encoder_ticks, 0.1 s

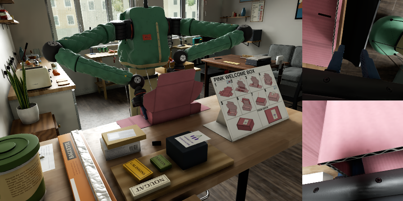R joints 77 60 -107 121 34 -57 78, 709 -287 24, 55 3 -84, -6 100 0, 2. L joints 84 33 -104 125 -106 73 9, 549 -8 90, 1 -10 -99, -100 -6 -1, 33. Torso joints 840. Base. Camera 1708 -651 526, -87 34 -36, 38 92 -5
2929,2736,831,3419,2438,1394,2930,2,3001,2423,867,3475,840,2882,2145,33,840,0,0,2048

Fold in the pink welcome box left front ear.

2924,2733,830,3417,2429,1395,2936,0,2972,2402,834,3442,806,2887,2146,36,840,0,0,2048
